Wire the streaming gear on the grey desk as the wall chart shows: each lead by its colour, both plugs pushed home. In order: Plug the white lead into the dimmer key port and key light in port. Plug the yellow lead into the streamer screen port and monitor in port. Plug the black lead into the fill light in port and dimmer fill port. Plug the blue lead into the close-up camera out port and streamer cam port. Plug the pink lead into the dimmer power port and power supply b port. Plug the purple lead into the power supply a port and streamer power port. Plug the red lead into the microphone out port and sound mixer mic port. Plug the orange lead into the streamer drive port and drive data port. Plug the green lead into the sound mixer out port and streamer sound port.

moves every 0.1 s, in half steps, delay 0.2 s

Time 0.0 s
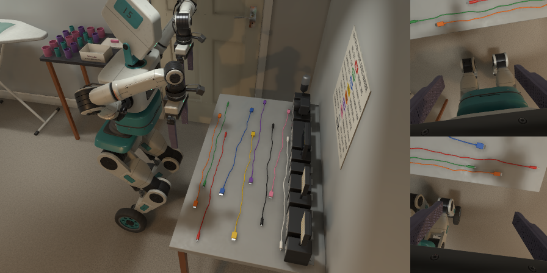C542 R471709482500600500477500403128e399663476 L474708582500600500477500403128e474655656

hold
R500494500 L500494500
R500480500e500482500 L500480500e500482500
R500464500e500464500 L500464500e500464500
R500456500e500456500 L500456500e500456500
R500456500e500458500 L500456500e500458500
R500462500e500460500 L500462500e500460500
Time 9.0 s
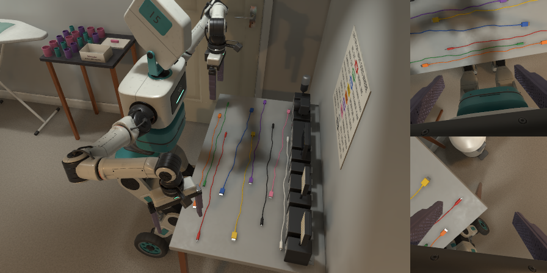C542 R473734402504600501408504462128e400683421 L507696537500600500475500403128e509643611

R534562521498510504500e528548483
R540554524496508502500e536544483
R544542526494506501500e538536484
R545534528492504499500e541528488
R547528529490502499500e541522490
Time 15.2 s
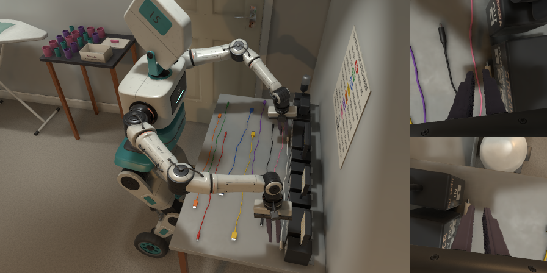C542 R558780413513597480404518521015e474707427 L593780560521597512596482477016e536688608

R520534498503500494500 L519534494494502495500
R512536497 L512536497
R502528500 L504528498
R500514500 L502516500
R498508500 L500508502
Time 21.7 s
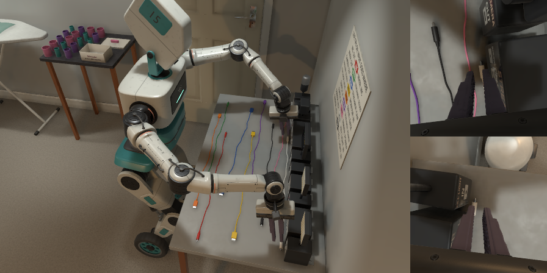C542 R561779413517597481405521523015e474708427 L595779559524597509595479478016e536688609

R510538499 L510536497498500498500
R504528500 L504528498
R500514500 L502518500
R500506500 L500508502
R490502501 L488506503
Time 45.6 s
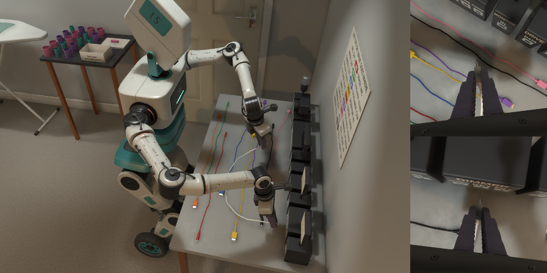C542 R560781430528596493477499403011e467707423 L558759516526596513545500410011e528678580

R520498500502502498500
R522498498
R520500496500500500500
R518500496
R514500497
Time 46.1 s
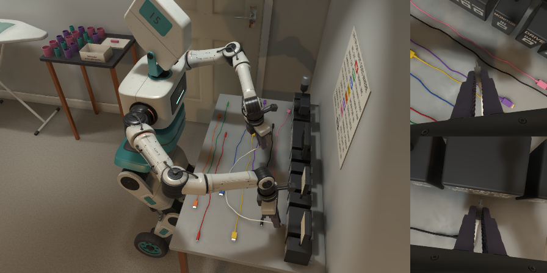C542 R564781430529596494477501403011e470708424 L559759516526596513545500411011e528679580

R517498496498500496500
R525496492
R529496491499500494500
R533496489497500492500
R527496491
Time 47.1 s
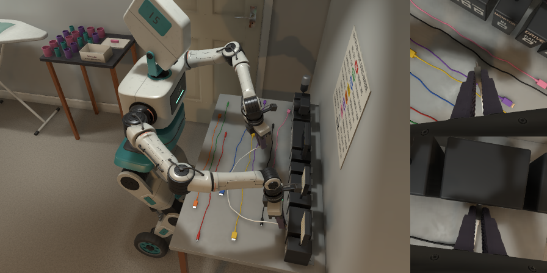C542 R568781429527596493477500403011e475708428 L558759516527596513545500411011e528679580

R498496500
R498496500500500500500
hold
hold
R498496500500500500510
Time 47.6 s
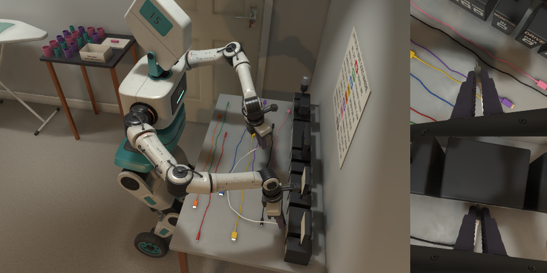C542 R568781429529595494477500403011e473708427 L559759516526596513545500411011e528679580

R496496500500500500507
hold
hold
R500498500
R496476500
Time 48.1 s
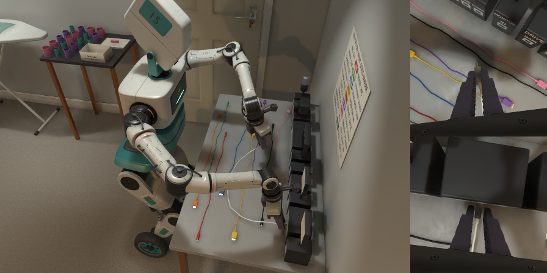C542 R567780429529595494477500403018e473708426 L558759516526596513545500411011e528678580

R487452505500502500500
R470444515502512500500
R450448523502522502504
R435456530500528502500
R426466537500532502506
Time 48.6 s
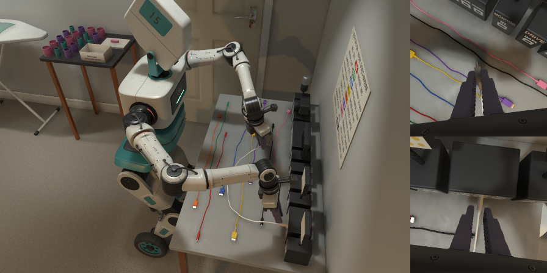C542 R562770431529595492471501404018e470704424 L558759516526596513545500411011e528679580

R422470539500534500500
R422472539502534500500e465482485
R422472539502534502500e473480489
R420472540502534504504
R420472540502536502500
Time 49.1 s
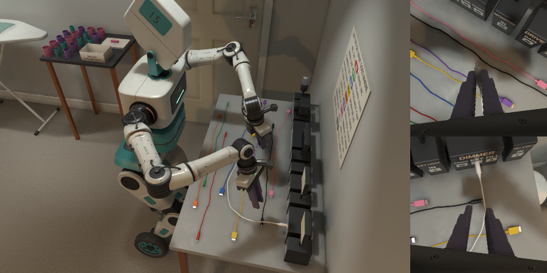C542 R542761441526595484443501418024e459699418 L559759516526596513545500411011e528678580

R422470539502536502500
R424472539500534502500
R428474537500532504500
R441480528502526504500
R458486520502518502503
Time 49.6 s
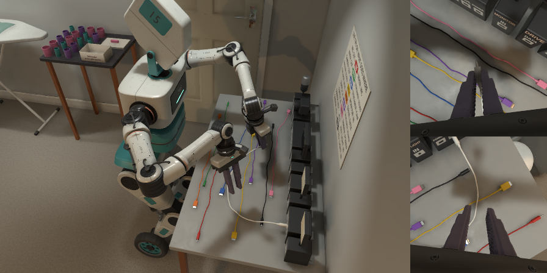C542 R521753452519595476420501440028e454696417 L558759516526596513545500411011e528678580

R479492510500510502500
R493498505
hold
hold
hold
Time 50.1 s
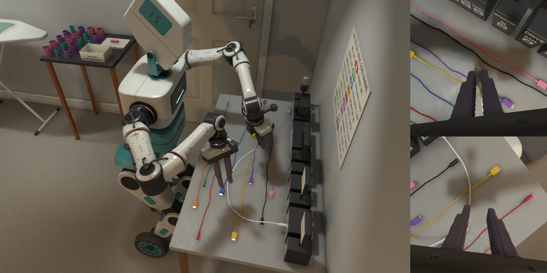C542 R513750456515595474414500450031e454694417 L559759516526596513545500411011e528678580

hold
B500500496
B500500486
B500500472
R498500498 L498500498 B500500459
B500500447
R498500498 L498500498 B500500437
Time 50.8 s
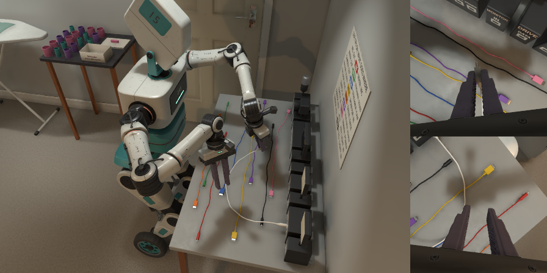C542 R509750452514596474412500453031e448694416 L557759511527596512541500409011e529678575

B500500431
B500500429
B500500429
B500500432
B500500439
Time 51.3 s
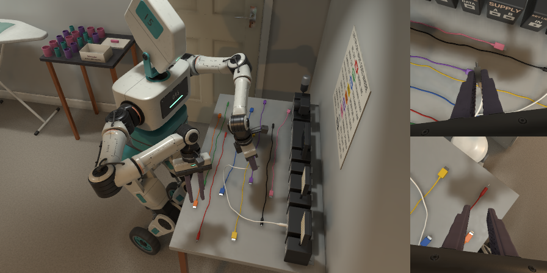C542 R483750436507596472403500476031e415694416 L543759482529596506518500402011e532678551

B500500449
B500500460
L502500500 B500500474
R502500500 B500500488
R504500500 L504500502
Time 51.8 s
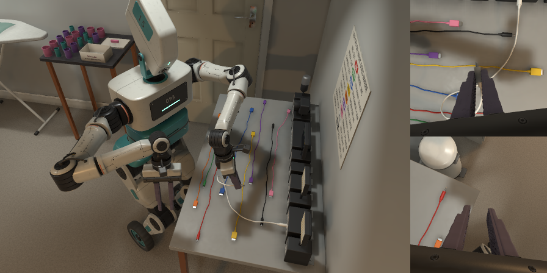C542 R457750428501596471400500497031e386694423 L525759459530595499496500400011e529678530

hold
L500500500
hold
hold
hold
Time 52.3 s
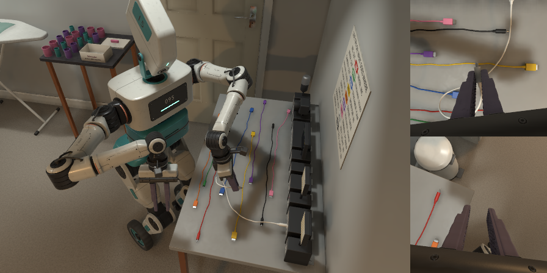C542 R455750428500596471400500500031e384694424 L524759458529596498494500400011e529678528

L526510501500504500500
L554520501500508500500
L576528501500510502500
L586532500500510500500
L591534499498510500500
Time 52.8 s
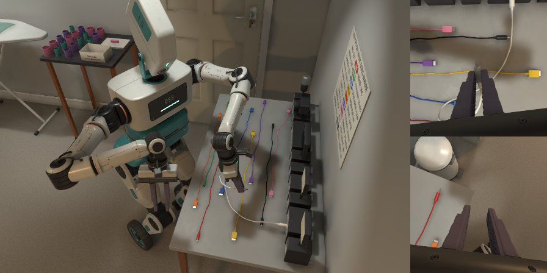C542 R454750428500596471400500500031e384694424 L532762458529596497490500401011e532680529

L588534500498512500500
L586534500500512498500
L580536500500510498500
L567536496498506500500
L553536495498504500500
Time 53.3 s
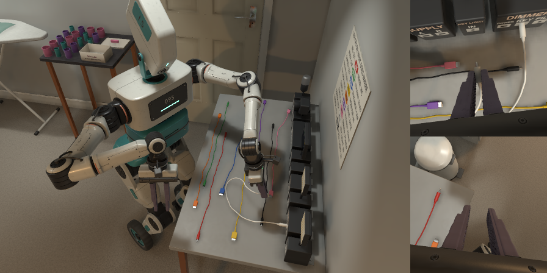C542 R454750428500596471400500500031e384694424 L556771458528596494479500402011e540688534

L539534494
L527528495
L513516495
L504504498
L500500500
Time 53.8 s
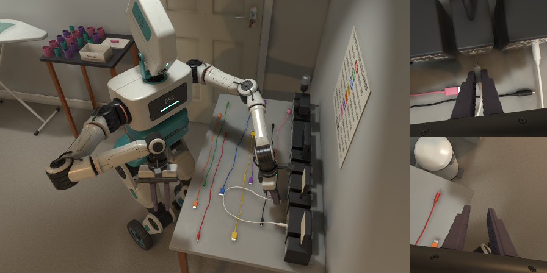C542 R454750428500596471400500500031e384694424 L568780456528596493477500403011e541697534

hold
hold
L507500495
L513500491502498500500
L513500493
L515500495
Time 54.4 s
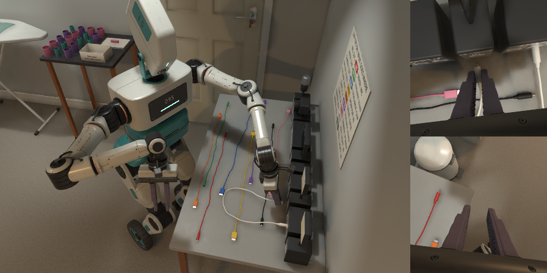C542 R454750428500596471400500500031e384694424 L569781456528596493477500403011e540697533

L514500497
L514500497
L520502496498500496500
L524502496
L531502495499500494500
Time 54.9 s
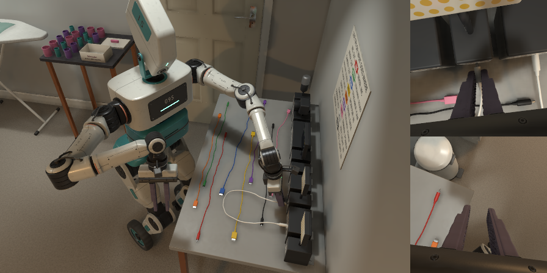C542 R454750428500596471400500500031e384694424 L572780454528596494478500403011e538700530

L537502494
L531500495499500494500
L529502495
L518502498497500494500
L508500501496500496500
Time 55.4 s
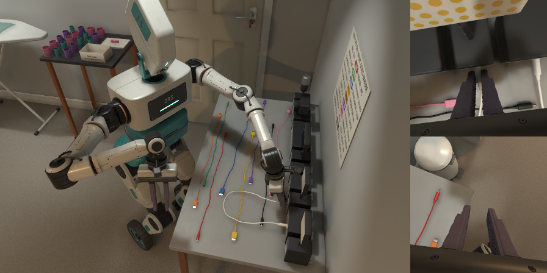C542 R454750428500596470400500500031e383694424 L573780454528596495477501403011e536701529

L502500500498500498500
L500500502500498500500
hold
L500500502500500500500
hold
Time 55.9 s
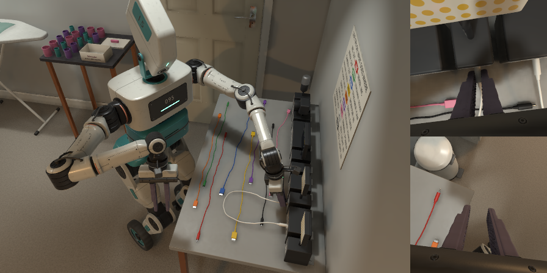C542 R454750428500596471400500500031e384694424 L573780454529595494478500403011e538700530

hold
L498500502500500500510
L498500502500500500507
hold
hold
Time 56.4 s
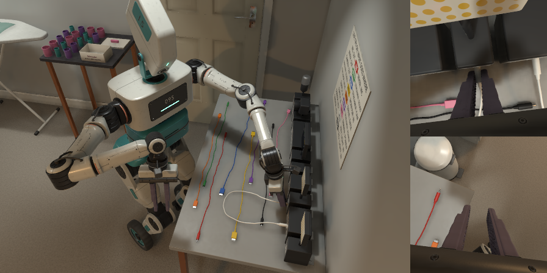C542 R454750428500596471400500500031e384694424 L573780454529595493477500403011e538700531

L498486500
L494462501502498502500
L479446510
L459442526500496500500
L446448543500494500504
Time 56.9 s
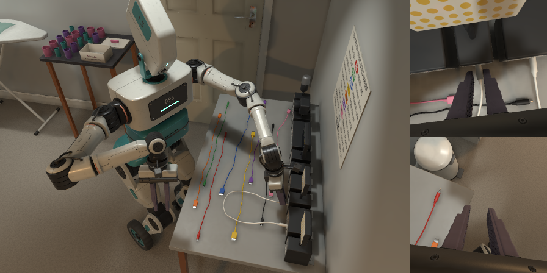C542 R454750428500596471400500500031e384694424 L572775455528596494478501402018e538698531

L434460556500494500500e523436548
L426468561500494502507
L425470565502492502500
L425470565502492502500
L426470563502492502500
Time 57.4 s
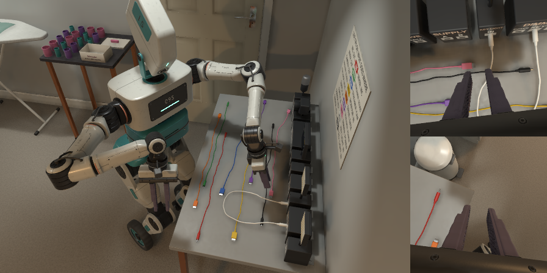C542 R454750428500596471400500500031e384694424 L555763468529595494483499402025e545681543

L426470561502492502504
L426470561502492502500
L437474554502492500500
L452482542502494500500
L467490525502496502500e493482505
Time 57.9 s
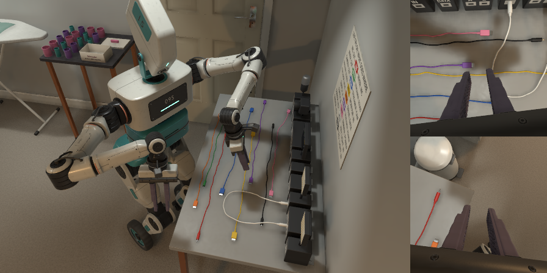C542 R454750428500596471400500500031e384694424 L535754485530595496490499401029e546671553

L487494511
hold
hold
L500502500
hold
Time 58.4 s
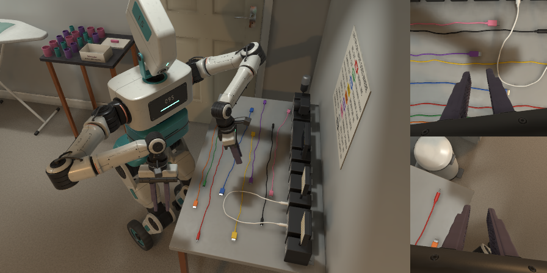C542 R454750428500596471400500500031e384694424 L530752490529596498492500400029e545667555

B500500501
B500500508
B499500520
L502500502 B499500534
R502500502 B498500547
B498500557
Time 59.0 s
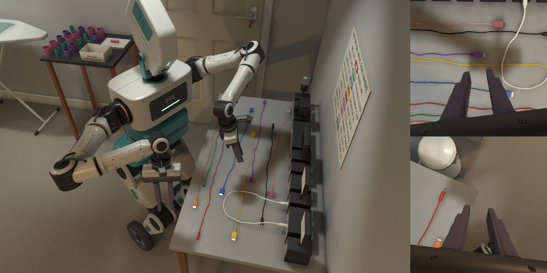C542 R459750429501596471400500495031e387694423 L532752494529596499496500400029e545667558

R502500500 B498500565
L500500502 B498500570
B498500572
B498500571
B497500567
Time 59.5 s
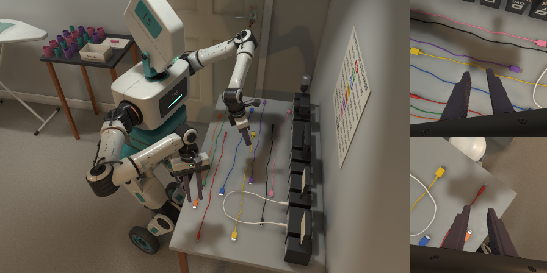C542 R487750440508596472404500472031e416694417 L542752521528596506520500402029e540667584

B497500561
B498499552
B499499540
L500500498 B500500527
L500498498 B500500513
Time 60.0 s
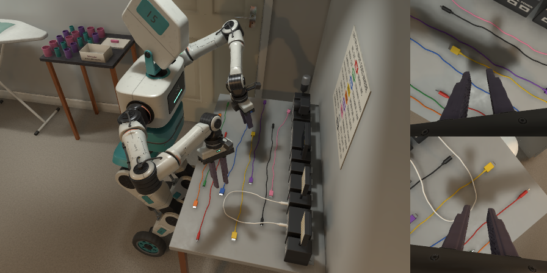C542 R511750456514596474413500450031e449694418 L545752548526596512542500409029e528667610

R498500498 L500500498
hold
L500500498
hold
hold
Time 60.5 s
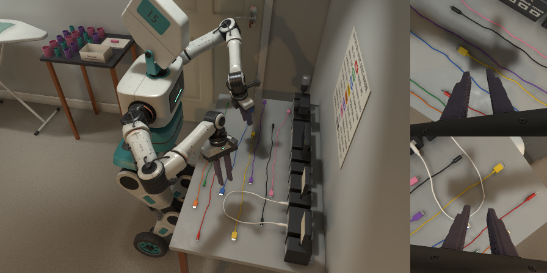C542 R514750459515596475415500447031e455694419 L545752551526596513545500411029e525667615

hold
R503506486500508500500 L503504506500490500500
R507512471500518500500 L509510513500480500500
R508518459500526500500 L512516519500474500500
R511522451500532500500 L514518523500468500500
R511524447500534500500 L516520526500466500500
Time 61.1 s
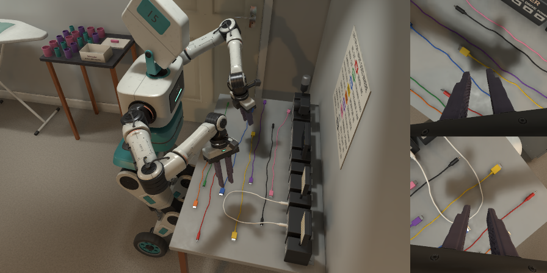C542 R514751456514596474412500453031e454695418 L546753553525596515552500415029e525668614

R511522447500534500500 L516520524500466500500
R511522447500534500500 L516518524500464500500
R511524447498534498500 L516518526500464500503
R511522447498534498500 L516520526500466500500
R511522447500534500500 L516520526500466498500
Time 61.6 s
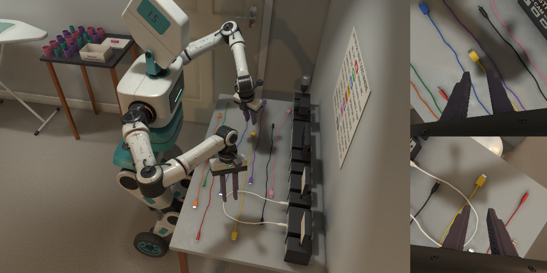C542 R517758441504596472401499483031e453698418 L550759559519596522577500436029e526671615

R513526447500532500500 L516522526500466498500
R511532451498530498500 L514526523500468500500e504510498
R508548463498524498500 L512544519500474500500
R506560475500516500500 L507558513500480500500
R503558486500508500500 L503560506
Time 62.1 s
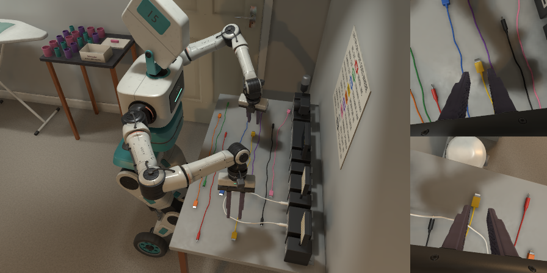C542 R520765427495596471401500515031e454701418 L555765566511596527593500464032e528674616

R500544496 L502548500500498500500
R500524500 L500526500
L500508500
hold
hold
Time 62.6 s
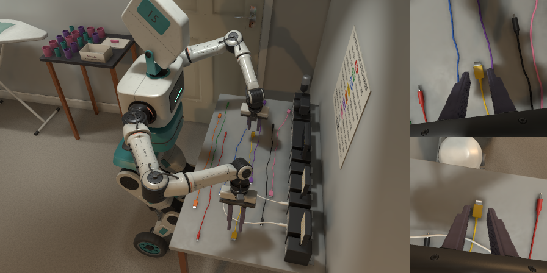C542 R521778423493596472403500523031e455705418 L556778568508596528596500473032e530681614

R500518502 L500516502
R500534502e508502503 L502534504
R500540502e506504503 L502540504
R500534502 L500534504
R498532502 L498530502
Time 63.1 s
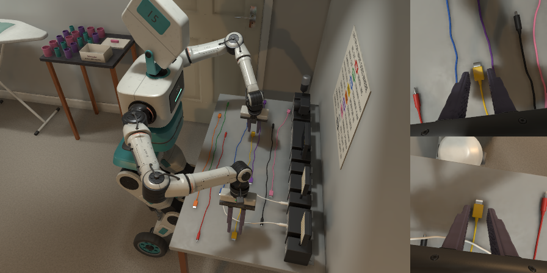C542 R521783423493596471403500523031e455706419 L556783569508596528596500473032e531683614

R500526500 L500526500
R500516500 L500516500
hold
R500502500
R500502500500500500469 L500502500500500500468
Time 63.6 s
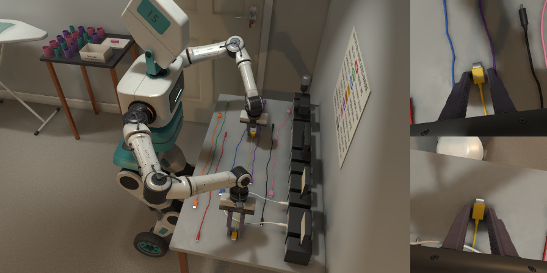C542 R521789424493596472403500523031e456708419 L556789569508596528596500473032e532687612

hold
hold
hold
L502502500
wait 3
R501480506 L499476492500502500500
R503458514500496500500 L496450483500504498500
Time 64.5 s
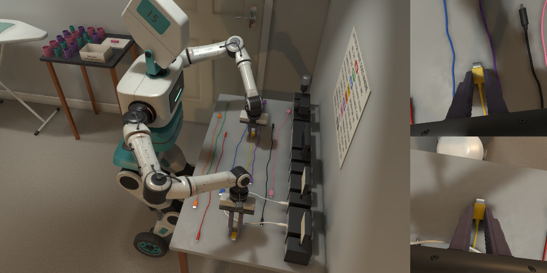C542 R521789424494596472403500523019e456708419 L556789569508596528596500473019e532687613

R500440520500494500500 L488430481500506498500
R496436522500492500500 L478424482500508500500
R484430523500490500500 L465420487500512502500e481446508
R472426523500486502500 L452416493500516502500
R464424523500482502500 L446412497500520500500
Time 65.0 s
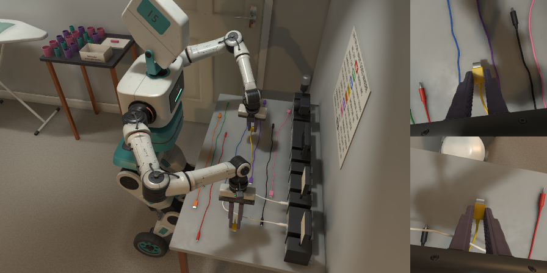C542 R521778428495596471402501519019e455704418 L553775565510596527595499468019e530680613

R459424526500480502500 L446414499502522502500
R461426532500478502500 L452420499502526502500
R468428539500476502500 L462428498502532502500
R479436550500472502500 L480446500502534500500
R492448562502470502500e519474508 L496464502502536500500
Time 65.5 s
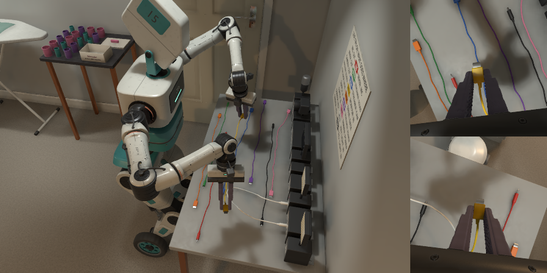C542 R511757435501596470400501501019e447699416 L539752564516596524586499449019e523665619

R505462569502468502500e535474513 L508480501500536502500
R517474574500468502500e543468516 L514488501500536500500
R525484577500468500500e548464523 L518494502500536500500
R529490577500468500500 L522498500500536500500
R533494577502468500500 L528506497500536500500
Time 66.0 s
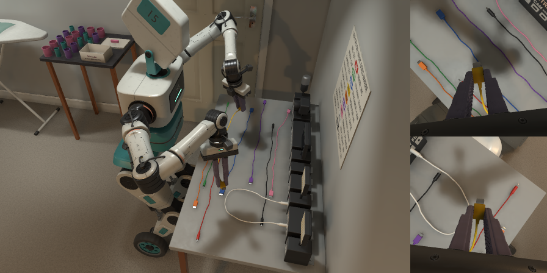C542 R510744452508596472404500472019e453692418 L538742564523596518564500423019e520662625

R535496576502468500500 L537514492500534500500
R537498572502468500500 L545524488500534500500e507518507
R540502566500468500500 L553532487500534498500
R542508560500468498500 L562540484500534498500
R545514557502468498500 L568548480498534500500
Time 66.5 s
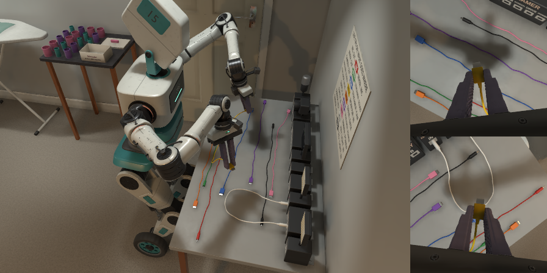C542 R520742473516596476417499444019e469687427 L547745563527596510534500406019e521667629

R547518551502468500500 L570556479498532500500
R552522547500468500500e534504527 L573558477500532498500
R556526542500468498500 L575558477500532498500
R557530538500468498500 L575558477498530498500
R557532536502468498500 L571558477498528498500
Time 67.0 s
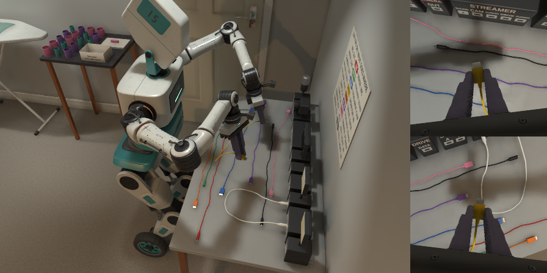C542 R532746488522596481438499422019e480688436 L566759557529596501503500400019e527677627

R559534534502468498500 L566554478500526498500
R557534532500468500500 L556548483500518498500
R553530529500472498500 L545542488498510498500
R542524524500478498500 L535536489
R531516515500484498500 L527528491
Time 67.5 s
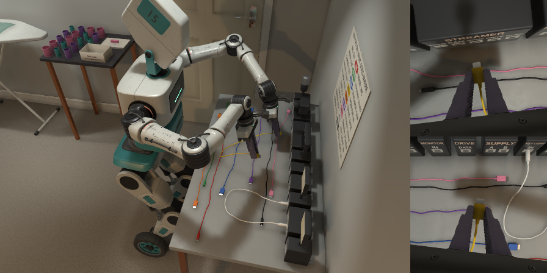C542 R549755498526596490465500406019e488693443 L584774552528596494479500402019e532690620

R515508508500490498500 L515516495
R504502502
hold
hold
L506500499502500502500
